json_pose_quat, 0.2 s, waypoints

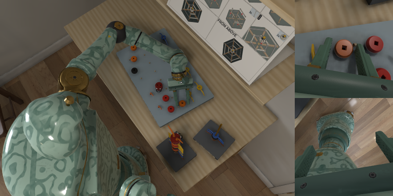R 282 -159 293, 0 0 -100, 0 -100 0, 110. L 461 252 33, 1 -71 -70, -100 0 -1, 43. Base. Camera 380 -198 1187, -6 40 -92, 99 -10 -11
{"right": {"position": [0.282, -0.159, 0.293], "rotation": [0.001, 1.000, 0.000, -0.001], "gripper": 0.110}, "left": {"position": [0.461, 0.252, 0.033], "rotation": [0.271, 0.651, -0.653, 0.276], "gripper": 0.043}, "base": [0.000, 0.000, 0.000]}

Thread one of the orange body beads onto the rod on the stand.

{"right": {"position": [0.281, -0.159, 0.293], "rotation": [0.000, 1.000, 0.000, 0.000]}, "left": {"position": [0.461, 0.252, 0.034], "rotation": [0.269, 0.655, -0.650, 0.277], "gripper": 0.025}, "base": [0.000, 0.000, -0.001]}
